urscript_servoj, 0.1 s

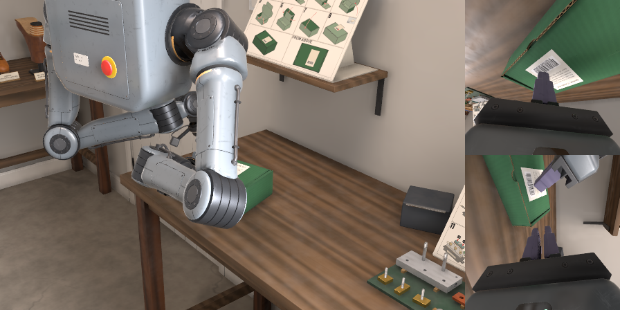R joints -43 33 -65 131 66 0 83, 193 -125 150, 90 5 -44, 44 2 90, 12. L joints -13 6 -50 122 35 -82 -40, 300 -34 109, 27 -33 -90, 79 61 1, 0. Torso joints 533. Base. Camera -865 -1037 850, 70 58 -42, 64 -77 0
servoj([-0.7443, 0.5682, -1.1273, 2.2928, 1.1500, -0.0025, 1.4511]) # right
rq_move(222) # right
servoj([-0.2222, 0.1049, -0.8651, 2.1248, 0.6140, -1.4351, -0.6948]) # left
rq_move(255) # left
set_torso([0.533])
set_base([0.000, 0.000, 0.0000])

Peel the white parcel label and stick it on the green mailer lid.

rq_move(254) # left
